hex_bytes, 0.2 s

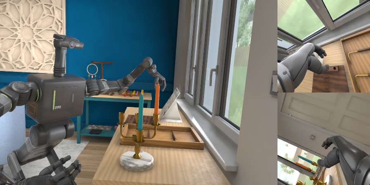R -206 331 627, 64 -41 64, 69 -5 -72, 50, tips 15 14 125, 24 79 125, 6 79 125, -10 40 66, -21 39 59. L 164 185 1516, -1 100 1, -96 -1 -29, 32, tips 15 -23 124, 24 -70 125, 6 -70 126, -10 -40 66, -21 -39 59. Base. Camera 499, 1 14 99, 100 -5 0

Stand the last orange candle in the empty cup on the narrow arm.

8008008008008008007A88008008008008008008008008008008008008008008005DF7508CE8048086F0ABB800800800800800800800800800800800800800800800800800800
